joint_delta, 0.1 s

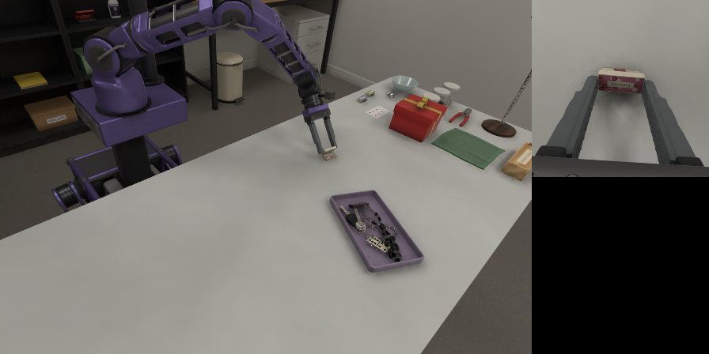R joints -38 62 35 87 -91 63 -52, 452 462 778, 65 -10 -75, -16 -99 0, 47. Torso joints 61. Camera 950 -297 1370, -55 54 -64, 66 75 6

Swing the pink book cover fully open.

R451518462510430552586493 T502
